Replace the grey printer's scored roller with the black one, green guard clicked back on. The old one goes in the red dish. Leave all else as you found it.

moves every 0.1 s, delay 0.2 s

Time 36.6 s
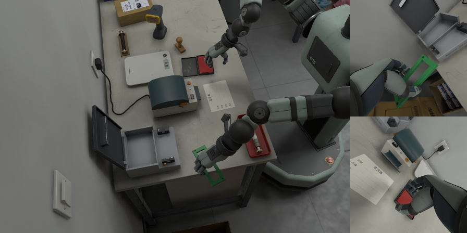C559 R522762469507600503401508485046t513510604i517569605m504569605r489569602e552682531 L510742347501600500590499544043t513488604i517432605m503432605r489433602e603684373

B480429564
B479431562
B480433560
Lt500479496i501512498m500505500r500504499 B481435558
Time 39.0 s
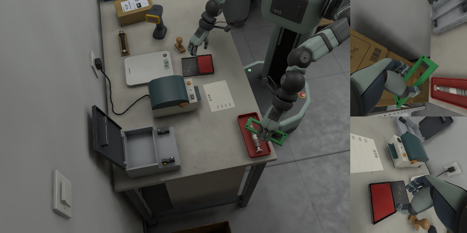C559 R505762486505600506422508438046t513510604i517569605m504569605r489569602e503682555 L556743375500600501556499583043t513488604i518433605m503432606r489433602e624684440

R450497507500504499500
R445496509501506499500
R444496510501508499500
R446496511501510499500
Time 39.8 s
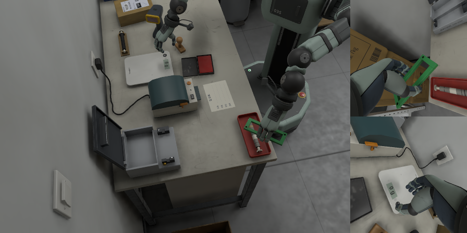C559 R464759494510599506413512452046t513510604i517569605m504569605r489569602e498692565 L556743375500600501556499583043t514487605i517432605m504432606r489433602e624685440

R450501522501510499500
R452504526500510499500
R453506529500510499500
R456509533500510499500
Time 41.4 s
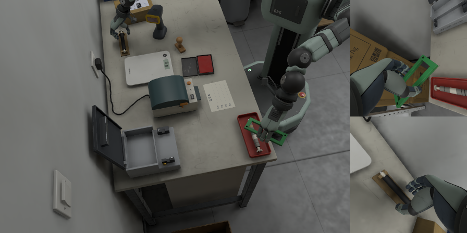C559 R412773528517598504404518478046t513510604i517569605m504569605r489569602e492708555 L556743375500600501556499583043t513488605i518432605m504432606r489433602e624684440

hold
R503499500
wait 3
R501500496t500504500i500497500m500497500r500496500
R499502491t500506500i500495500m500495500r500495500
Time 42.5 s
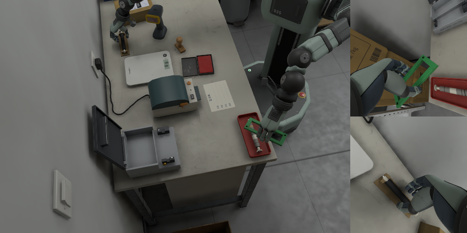C559 R411777523517599503404517478034t513516604i518563605m504562605r489562602e492711551 L556743375501600501556499583043t513488605i518432605m504432606r489433602e624684440

R502506501t500503500i500495500m500495500r500494500
Rt500503500i500495500m500495500r500494500
Rt500503500i500495500m500495500r500494500
Rt500503500i500495500m500495500r500494500
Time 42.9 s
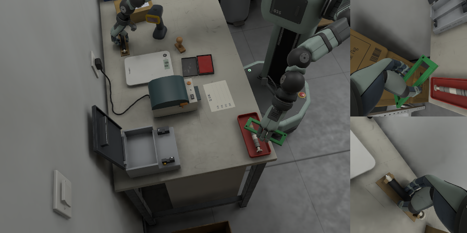C559 R411780523517599503404517478025t513519604i518557605m504557605r489556602e491712551 L556743375501600501556499583043t513488605i518432605m504432606r489433602e624684440

R502499501t500503500i500495500m500495500r500494500 Lt501479496i499512499r501503500
Rt500503500i500495500m500495500r500494499
Rt500504500i500495500m500495500r500494499
Rt500499500i500495500m500495500r500499500
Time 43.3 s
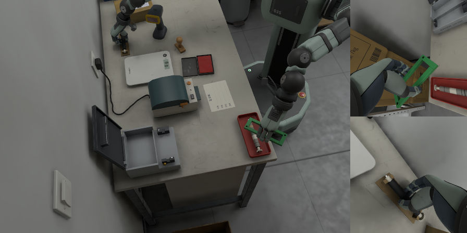C559 R411780523517599503404517478016t513522604i518551605m504550605r489548602e491712551 L556743375500600501556499583043t513488605i517432606m504432606r490433602e624684440

Rt500501500i500499500m499500500r501499500
Rt500508499i500497499m500500499r501498499
Rt501514497i499495498m500499499
R502497500500499500500t501517495i499493497m500496498r500498499
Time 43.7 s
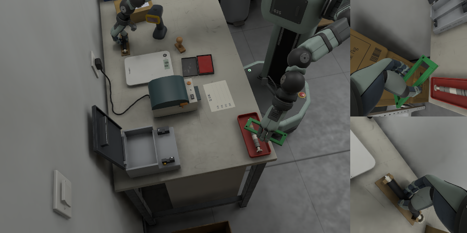C559 R411780523517599503404517478015t513522605i518549606m503549605r490547602e491712551 L556743375500600501556499583043t513488605i517432606m504432606r490433602e624684440

R503489499500498500500t501515496
R505480498500496500500t500515496i500490497m500494498
R511473494500490501500
R517472491500485501500
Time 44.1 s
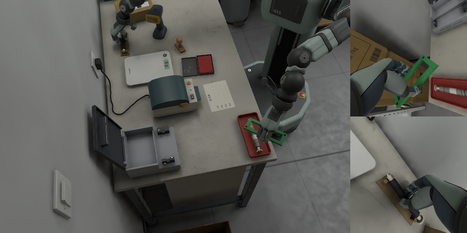C559 R411776523517599504405517475013t514523604i517549606m503549605r489547602e492710551 L556743375501600501556499583043t513488605i517432606m504432606r490433602e624684440

R522473488500482501500m501496498
R524475486499481500500
R526478486499481500500e503488514
R527479485500481501500
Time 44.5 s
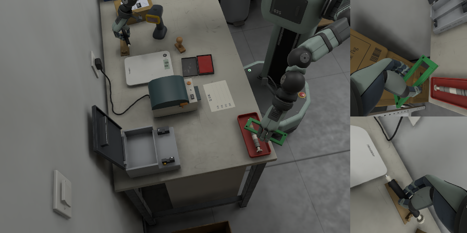C559 R419765518514599507413515453013t513523605i518549606m504548605r489547602e494701558 L556742375500600501556499583043t513488605i517432606m504432606r490433602e624684440

R527479485499481501500
R528480485499482500500
R529482486499481500500
R530483485499481500500
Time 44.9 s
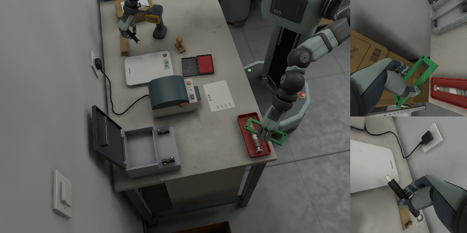C559 R431756510510599510432514428013t513523605i518549606m504548605r489547602e496696565 L556743375501600501556499583043t513488605i517432606m504432606r490433602e624684440

R530484485499481500500
R531484485499481500500 Lt502479495i500512498
R532485486499481500500
R532486486499481500500
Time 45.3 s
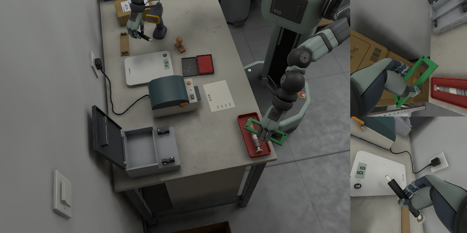C559 R441751505506599511451513414013t513523605i518549606m504548605r489547602e498692569 L556743375501600501556499583043t513488605i517432606m504432606r490433602e624684440

R532488486499481500500
R532489487499481500500
R533490487499481500500
R534490487498481500500
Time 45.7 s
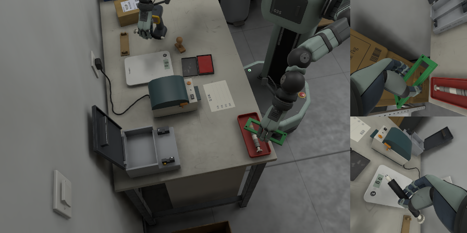C559 R456745498502599511481511403013t513523605i518549606m504548605r489547602e500689570 L556743375501600501556499583043t514487604i517432605m504432606r490433602e624684440

R534492487498481500500e500499498
R534494488499482500500
R535496488499481499500
R535496488499481499500
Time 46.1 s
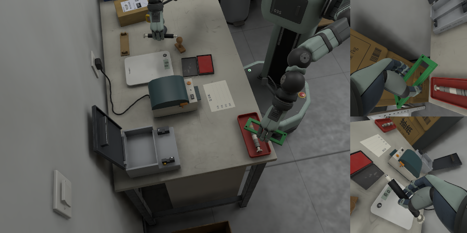C559 R468743493500600510504510401013t513523605i518549606m504548605r489547602e501688571 L556742375501600501556499583043t514487604i517432605m504432606r490433602e624684440

R535497489499481499500 Lt499479496
R535498490499481500500
R535501490499481500500
R535503490499482499500
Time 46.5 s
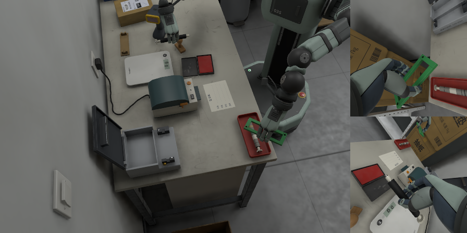C559 R484742487497600508535508407013t513523605i518549606m504548605r489547602e502686569 L556743375501600501556499583043t513487604i517432605m504432606r490433602e624684440

R535504491499482499500
R535505492498481499500
R534507492498481499500
R534509493499481499500
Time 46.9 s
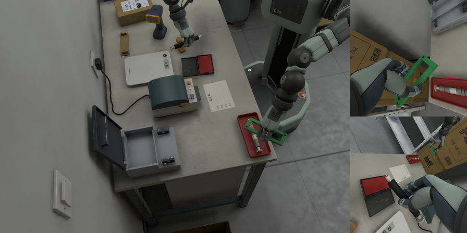C559 R498745483497600505560506420013t513523605i518548606m504548605r489547602e502685566 L556743375501600501556499583043t513488604i517432605m504432606r490433602e624684440

R533511493499481499500
R533512493499481499500e498503482
R532514494499482499500e498504480
R531516495499481499500e499503478
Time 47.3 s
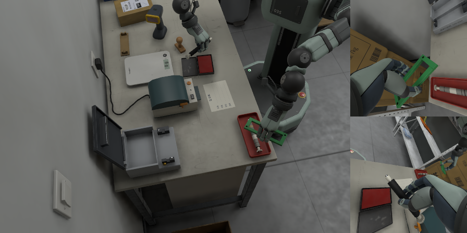C559 R511750479497600503579505439013t513523605i518548606m504548605r489547602e502685559 L556743375500600501556499583043t513488604i517432605m504432606r490433602e624684440

R530518496499481499500
R529519496499481499500
R528521496500481499500
R527523496500481499500
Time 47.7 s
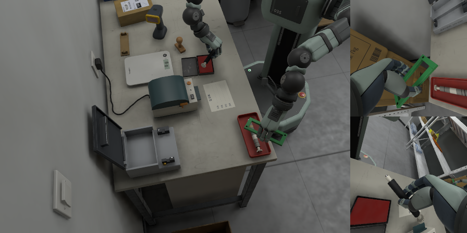C559 R522757477497600502592503460013t513523605i518548606m504548605r489547602e501686551 L556743375500600501556499583043t513488604i517432605m504432606r490433602e624684440

R525525497499482499500
R523526497499482499500
R520527498500481499500
R519528497500482499500
